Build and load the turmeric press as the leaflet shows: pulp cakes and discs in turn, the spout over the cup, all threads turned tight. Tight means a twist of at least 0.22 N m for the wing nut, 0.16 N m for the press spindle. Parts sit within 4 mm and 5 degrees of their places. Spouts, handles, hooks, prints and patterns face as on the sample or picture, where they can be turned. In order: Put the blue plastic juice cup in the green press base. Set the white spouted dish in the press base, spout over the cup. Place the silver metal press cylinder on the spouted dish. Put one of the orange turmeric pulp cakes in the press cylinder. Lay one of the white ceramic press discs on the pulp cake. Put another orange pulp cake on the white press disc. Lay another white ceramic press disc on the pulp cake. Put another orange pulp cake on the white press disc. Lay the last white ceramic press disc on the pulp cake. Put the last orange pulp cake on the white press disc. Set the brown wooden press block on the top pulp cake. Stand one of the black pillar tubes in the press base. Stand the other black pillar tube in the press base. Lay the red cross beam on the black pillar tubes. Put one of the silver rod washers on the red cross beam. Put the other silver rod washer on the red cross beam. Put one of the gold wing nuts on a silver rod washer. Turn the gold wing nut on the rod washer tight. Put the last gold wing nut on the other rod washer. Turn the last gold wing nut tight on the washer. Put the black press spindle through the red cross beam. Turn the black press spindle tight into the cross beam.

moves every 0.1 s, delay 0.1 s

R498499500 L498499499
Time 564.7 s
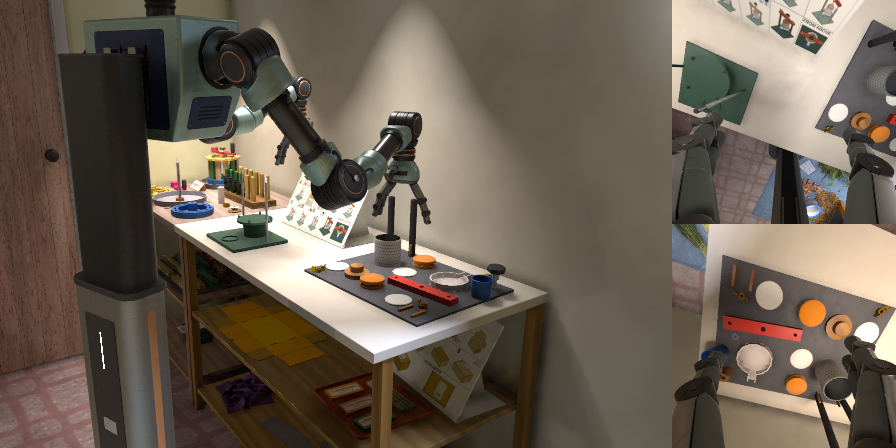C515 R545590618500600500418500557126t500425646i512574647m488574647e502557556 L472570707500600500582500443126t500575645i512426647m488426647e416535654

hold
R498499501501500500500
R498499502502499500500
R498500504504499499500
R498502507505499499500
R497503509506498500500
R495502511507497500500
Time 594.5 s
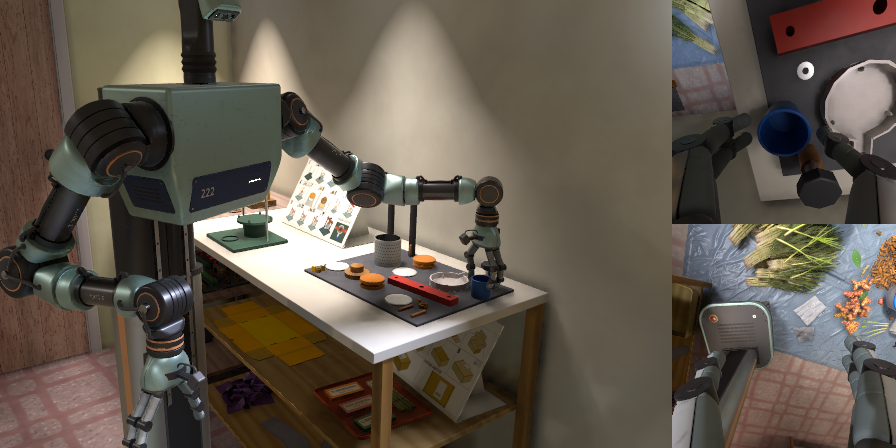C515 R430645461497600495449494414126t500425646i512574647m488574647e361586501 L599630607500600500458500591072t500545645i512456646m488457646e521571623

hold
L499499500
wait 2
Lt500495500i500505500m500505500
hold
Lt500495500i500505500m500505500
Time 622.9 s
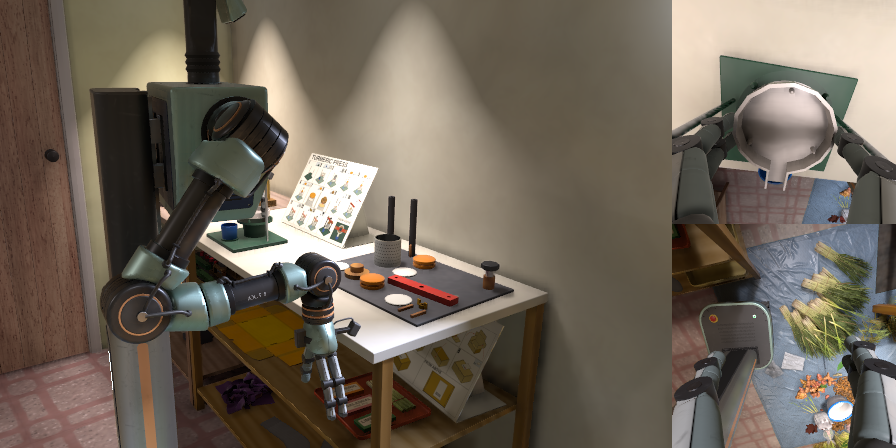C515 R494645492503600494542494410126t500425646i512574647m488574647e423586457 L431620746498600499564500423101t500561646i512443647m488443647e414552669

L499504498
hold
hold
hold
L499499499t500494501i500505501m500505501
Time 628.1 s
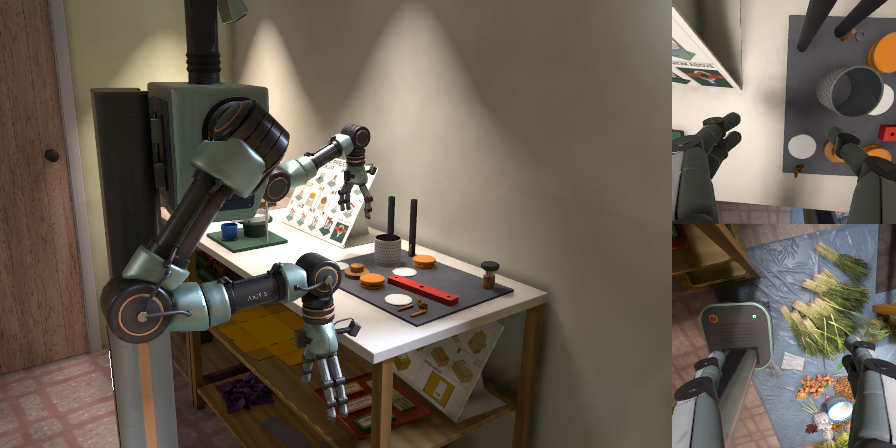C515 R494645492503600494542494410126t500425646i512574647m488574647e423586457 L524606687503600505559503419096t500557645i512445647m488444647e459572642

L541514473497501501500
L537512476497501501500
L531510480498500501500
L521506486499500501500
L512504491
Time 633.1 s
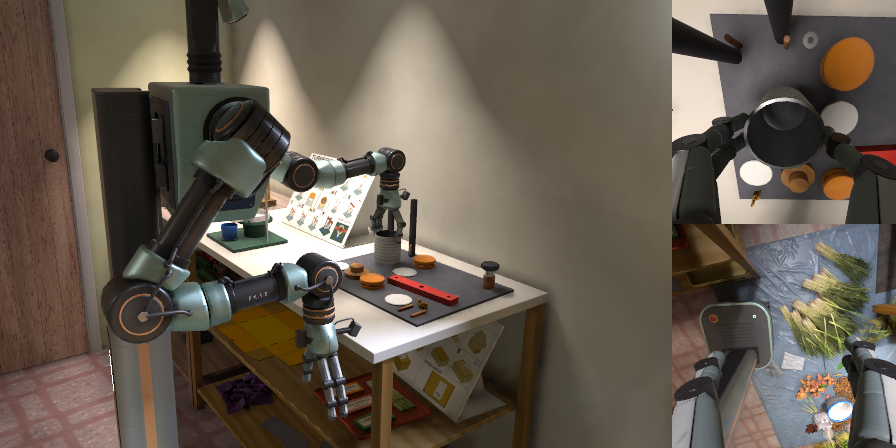C515 R494645492503600495542494410126t500425646i512574647m488574647e423585457 L542618676500600500556500417075t500547645i512455647m488456647e474564634

L474470531500506500500
L467475538500506500500
L464478539500507500500
L462479537500507500500
L462479535500507500500
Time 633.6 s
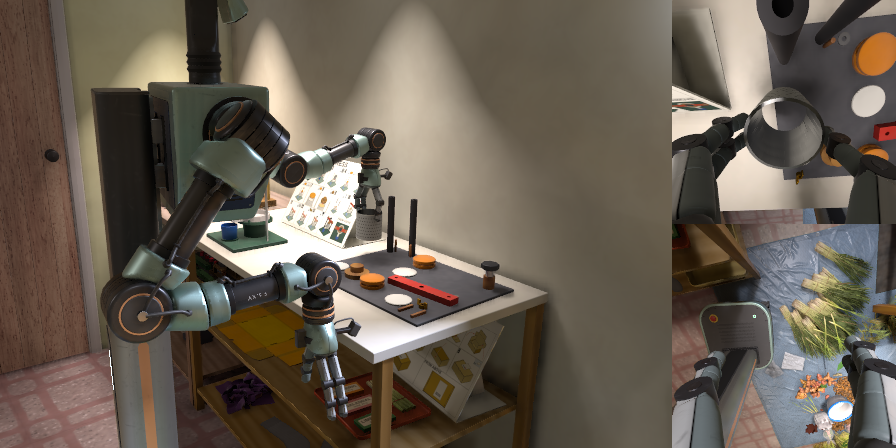C515 R494645492503600494542494410126t500425646i512574647m488574647e423585457 L525606695500600500546500411075t500547645i512455647m488456647e464562646

L461479534500506500500
L459479534500506500500
L459479532500507500500
L458479531500507501500
L457479529501507501500
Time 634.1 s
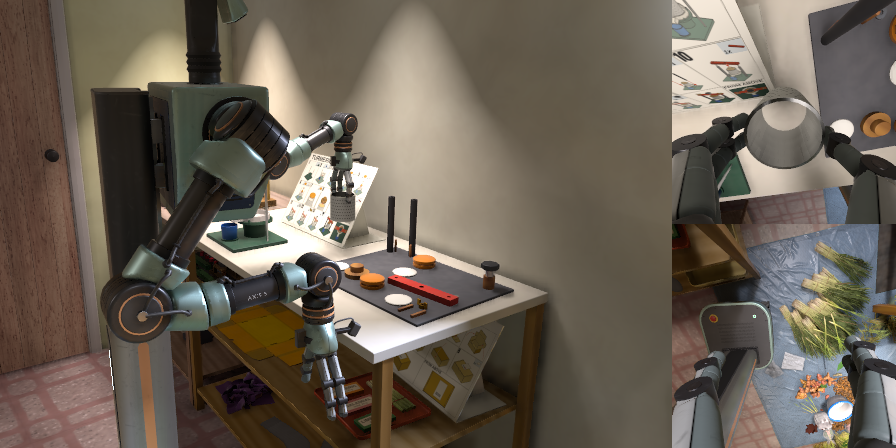C515 R494645492503600494542494410126t500425646i512574647m488574647e423585457 L504596714500600500534500406075t500547645i512455647m488456647e451558658

L456479527501507500500
L454479526500507500500
L455479524500506500500
L453478523500506500500
L452479521500507500500
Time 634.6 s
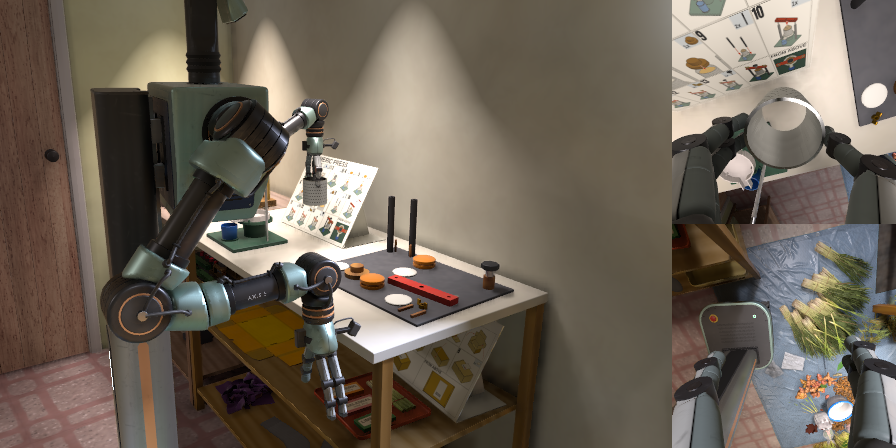C515 R494645492503600494542494410126t500425646i512574647m488574647e423586457 L480586729500600500522500402075t500547645i512455647m488456647e436552667

L450479520500507500500
L450479518500507500500
L450479517501507500500
L450481515501506501500
L449489513500506501500
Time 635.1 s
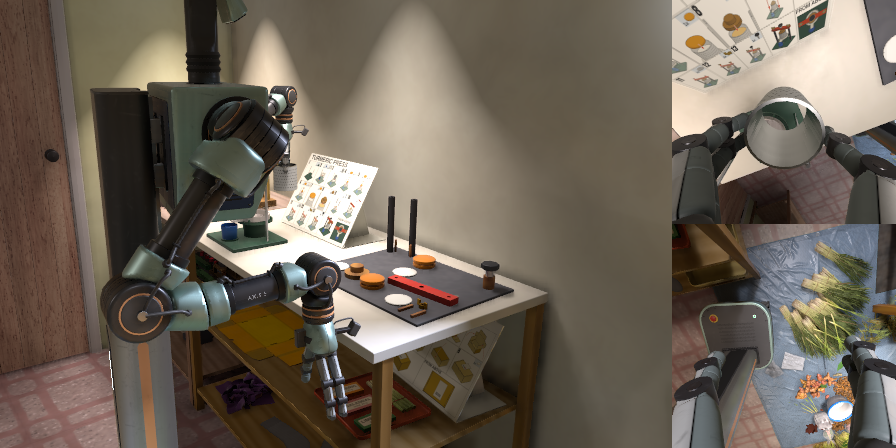C515 R494645492503600494542494410126t500425646i512574647m488574647e423586457 L454577740500600500509500400075t500547645i512455647m488456647e421544672

L450501511500507500500
L457518509500507500500
L467534506500507500500
L477541502500507500500
L484539501501506500500
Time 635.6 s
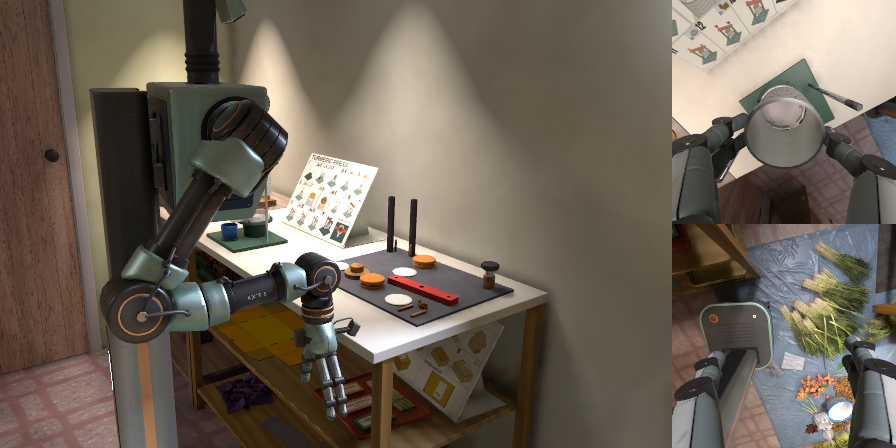C515 R494645492503600494542494410126t500425646i512574647m488574647e423586457 L433590745500600500496500400075t500547645i512455647m488456647e406543671

L490530500501504500500
L495518499
L498508498500501500500
L499502498500501500500
L500499498
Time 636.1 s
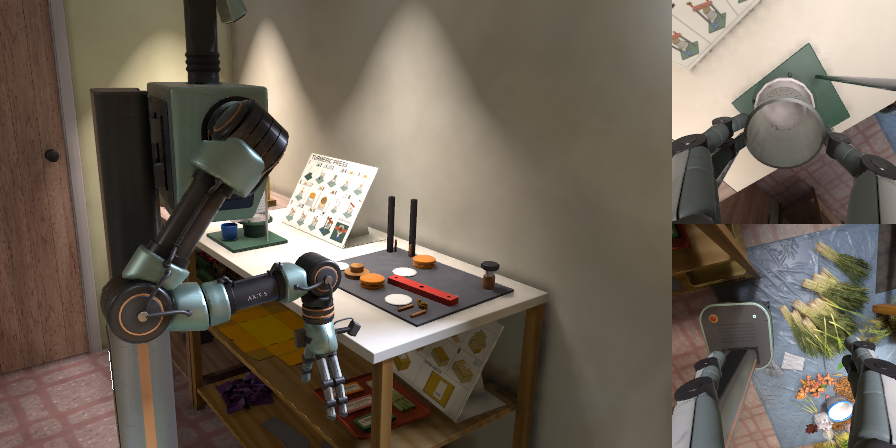C515 R494645492503600494542494410126t500425646i512574647m488574647e423586457 L431600746500600500492500400075t500547645i512455647m488456647e405546670

hold
hold
hold
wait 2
L500496496
hold
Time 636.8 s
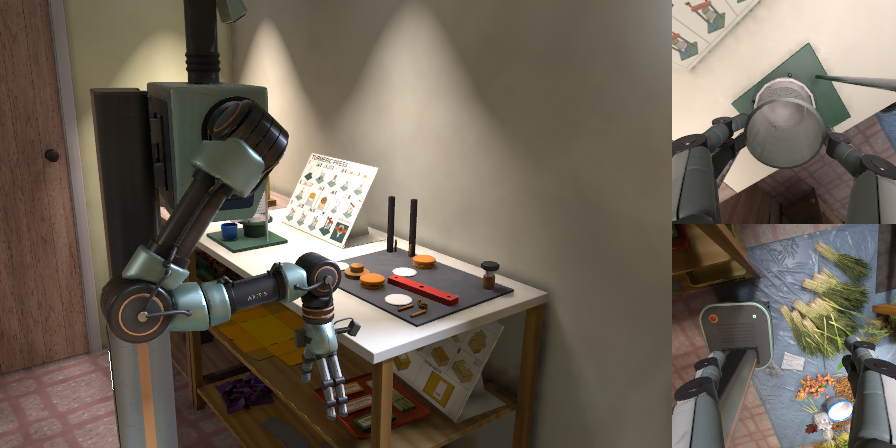C515 R494645492503600494542494410126t500425646i512574647m488574647e423586457 L431600746500600500492500400075t500547645i512455647m488456647e404546670

hold
hold
L499499499
L499502499
L500504498
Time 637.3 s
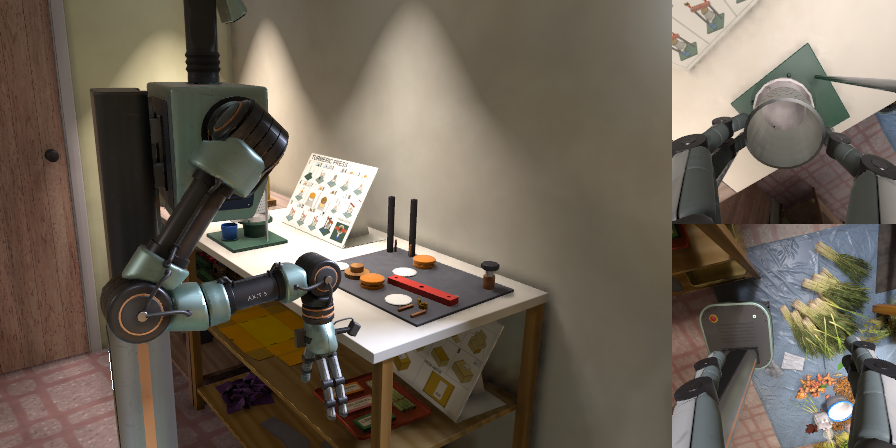C515 R494645492503600494542494410126t500425646i512574647m488574647e423586457 L431601745500600500492500400075t500547645i512455647m488456647e404546670

L500505498
L499505498
L499504498
L499504498
L500503498
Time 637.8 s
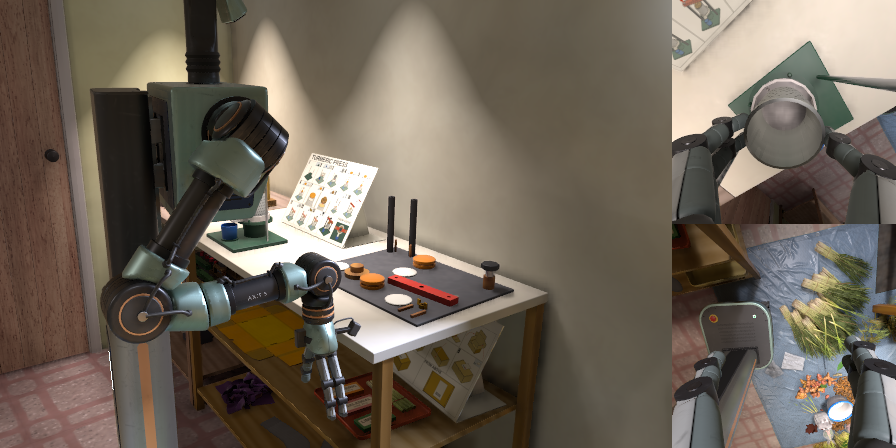C515 R494645492503600494542494410126t500425646i512574647m488574647e423586457 L431605745500600500492500400075t500547645i512455647m488456647e405547670

hold
hold
hold
L499497499
hold
hold
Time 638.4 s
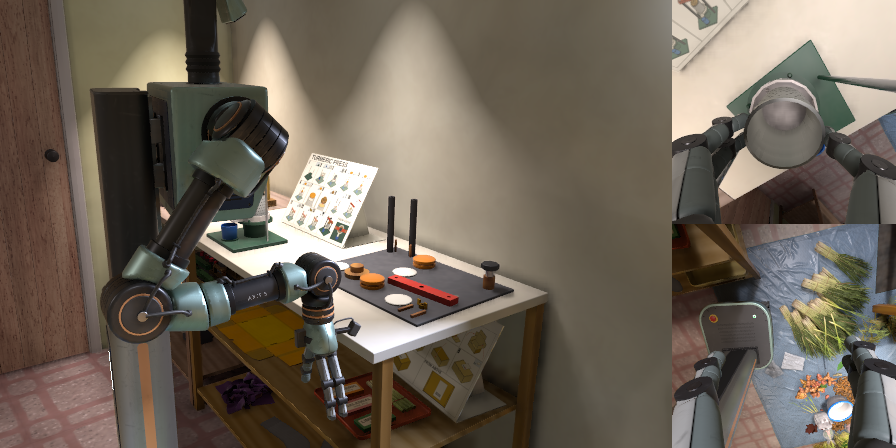C515 R494645492503600494542494410126t500425646i512574647m488574647e423586457 L431606745500600500492500400075t500547645i512455647m488456647e406548670

hold
L500498499t500493500i500506500m500506500
Lt500499500i500500501m500500501
L500498498t500501500i500498500m500498500
Lt500503500i500497500m500497500
